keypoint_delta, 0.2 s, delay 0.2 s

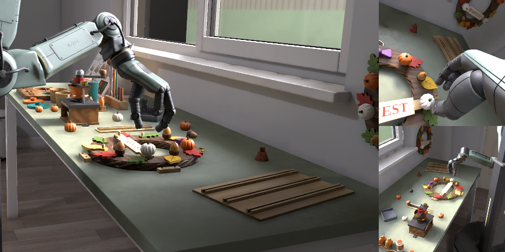R -87 262 1282, 0 100 0, 98 0 -22, 37, tips 20 28 149, 31 84 150, 8 84 150, -14 48 80. Base. Camera 380, 1 20 98, 100 -5 0

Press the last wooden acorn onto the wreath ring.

R500500500504500499496500501t500500500i500499500m500500500r500500500 B500500519
